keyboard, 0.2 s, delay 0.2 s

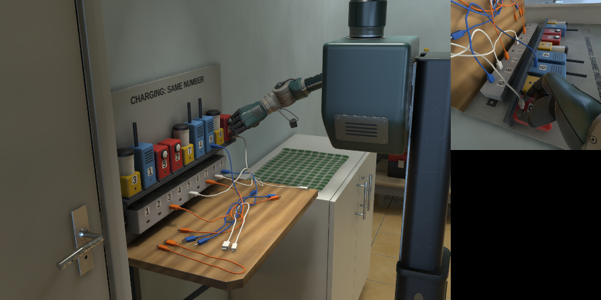R 17 443 1638, -66 62 42, -53 0 -85, 9, tips 15 30 125, 15 65 125, 7 43 74, -10 40 65, -22 40 59. Base. Camera 625, -1 29 96, 100 3 0

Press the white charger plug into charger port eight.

> d13 r12 s9 z4 thumb 0 -4 0 index -1 4 0
